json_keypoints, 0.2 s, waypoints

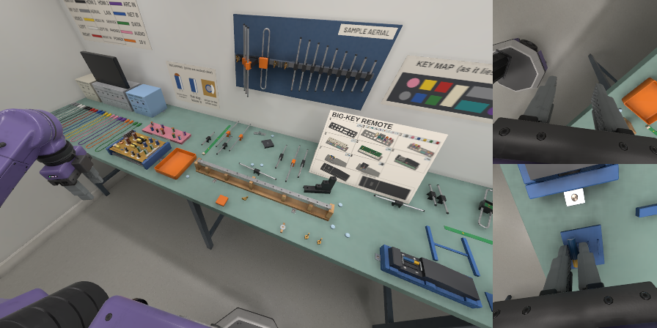R 368 -683 870, 0 0 -100, 98 -19 0, 14. L 330 540 1092, 0 0 -100, 94 34 0, 50. Base. Head 14 46. Camera 128 20 1523, 68 17 -72, 25 -97 0
{"right": {"points": [368.1, -682.8, 989.5, 351.1, -679.4, 869.6, 384.6, -685.9, 869.5]}, "left": {"points": [329.3, 540.2, 1211.8, 362.5, 552.2, 1091.9, 296.7, 528.4, 1091.8]}, "base": [0.0, 0.0, 0.000], "head": [0.248, 0.798]}

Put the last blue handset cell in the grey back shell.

{"right": {"points": [368.3, -682.8, 989.6, 354.7, -680.0, 869.7, 381.4, -685.2, 869.6]}}
